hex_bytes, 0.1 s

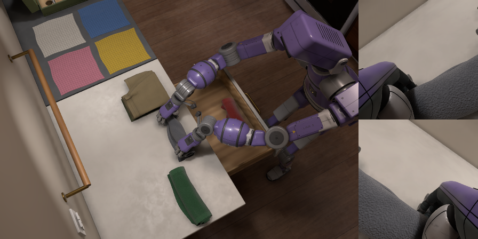R -51 1595 770, 6 100 -1, -89 5 -46, 44, tips 15 19 125, 21 77 126, 4 79 126, -13 77 121. L 25 1593 623, 3 100 5, 89 -5 46, 40, tips 15 -21 124, 21 -75 126, 4 -77 125, -13 -77 122. Base. Camera 2415, 0 90 44, 100 0 0

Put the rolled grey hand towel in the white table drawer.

800800800800800800BC980181E8018008008008007D1800800800800800800800800800800C0880080080080080080080082A800800810801800800800
